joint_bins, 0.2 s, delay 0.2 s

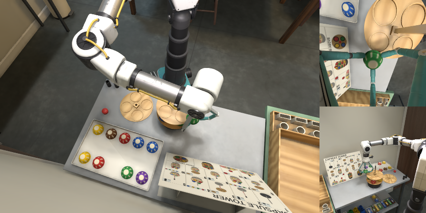R joints 78 39 -85 89 -100 87 103, 541 -128 143, 0 0 -100, -61 80 0, 49, tips 0 -29 169, 27 16 170, -27 16 170. Torso joints 420. Base. Camera 764 -328 879, -40 10 -91, 27 96 -1

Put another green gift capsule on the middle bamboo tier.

126 132 127 146 127 129 123 49 128 128 128 128 128 128 128 128 128 128 128 128 128
